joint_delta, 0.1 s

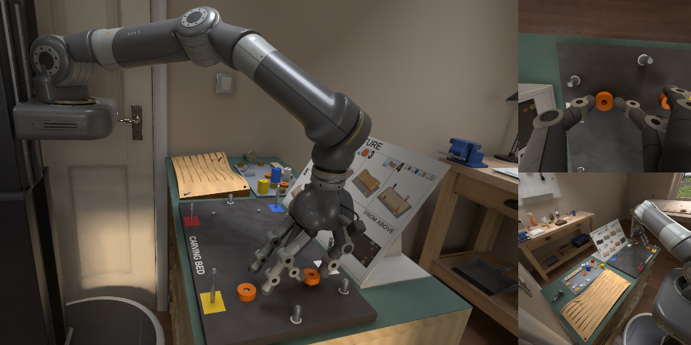R joints 28 73 -45 56 25 79 90, 546 -538 55, 0 0 -100, -100 1 0, 28, tips 0 -27 176, 30 105 171, 0 24 178, -30 106 171. Torso joints 855. Base. Camera 257 -969 407, 34 89 -32, 94 -32 9

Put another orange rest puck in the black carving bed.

R503507503496505494501485t500504499i500501500m500495499r500500500 B500500500
